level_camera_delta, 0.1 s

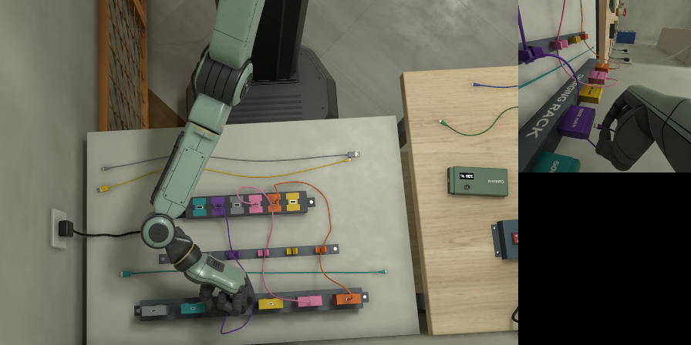R -58 1298 -61, 10 53 -84, 99 -14 4, 0, tips 22 46 129, 25 65 131, 8 54 75, -14 52 68. Base. Camera 2269, 0 98 20, 100 0 0

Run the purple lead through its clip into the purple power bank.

R500500505493501499500t501505498i501495498m500500500r500499500 B500500500
